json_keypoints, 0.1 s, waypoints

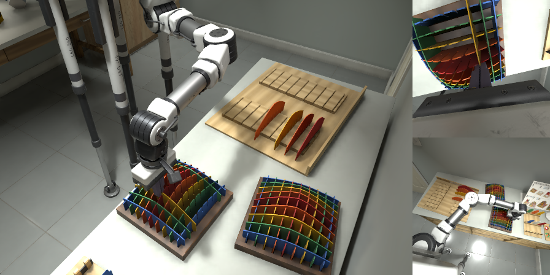R 593 -510 939, 0 0 -100, -7 -100 0, 1. Base. Camera 965 -888 1631, -37 62 -69, 85 52 1
{"arm": {"points": [592.6, -509.9, 1058.9, 593.4, -499.6, 938.9, 591.9, -520.3, 938.9]}, "base": [0.0, 0.0, 0.000]}

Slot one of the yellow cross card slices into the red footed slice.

{"arm": {"points": [592.8, -510.1, 1056.9, 593.5, -495.6, 936.9, 591.8, -524.3, 936.9]}, "base": [0.1, 0.3, 0.000]}
